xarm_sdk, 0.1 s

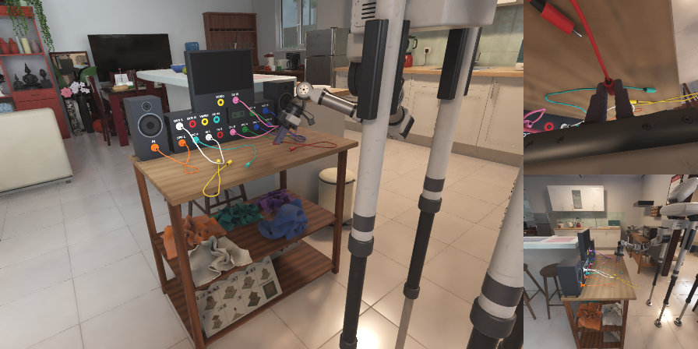R 689 -34 862, 19 49 -85, -93 36 0, 12. Base. Camera -242 671 1209, 77 -51 -39, -57 -82 -5
arm.set_servo_cartesian([688.6, -34.2, 862.2, -179.8, 32.0, -111.1])
arm.set_gripper_position(95)
base.move(0.0, 0.0, 0.0)

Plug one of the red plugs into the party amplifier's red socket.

arm.set_servo_cartesian([689.6, 14.4, 878.8, -179.8, 32.0, -121.1])
arm.set_gripper_position(2)
base.move(0.1, 0.0, 0.0)
